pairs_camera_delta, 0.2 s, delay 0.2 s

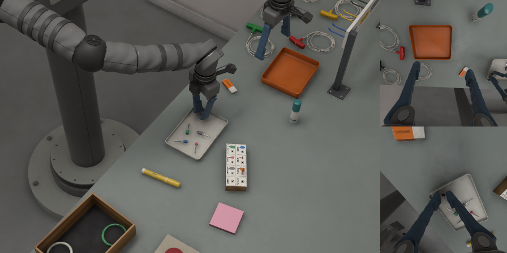R 35 -47 1992, -5 62 78, 60 64 -48, 16. L 260 -262 1994, -2 61 79, -66 59 -47, 124. Camera 1581, 2 -61 -79

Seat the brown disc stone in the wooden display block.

R: position x=+1 y=+7 z=+10 rotation rx=-0.1 ry=+0.6 rz=+0.7 grip=-3
